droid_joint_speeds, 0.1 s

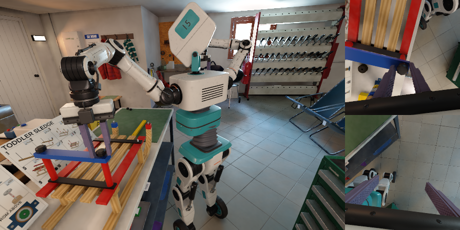R joints -3 131 33 110 -41 97 -143, 320 -300 366, 0 0 -100, 0 -100 0, 128. L joints 162 39 40 90 -139 -81 -172, -146 608 301, 0 0 -100, -37 -93 0, 39. Torso joints 389. Base. Camera -625 647 602, 76 -51 -40, -57 -82 -4

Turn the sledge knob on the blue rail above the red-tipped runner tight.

[0.00, 0.00, 0.00, 0.00, 0.00, 0.00, 0.00, 0.00, -0.33, 0.32, -0.19, -0.01, 0.43, -0.29, 1.57, 0.70, 0.000, 0.000, 0.000, 0.00]
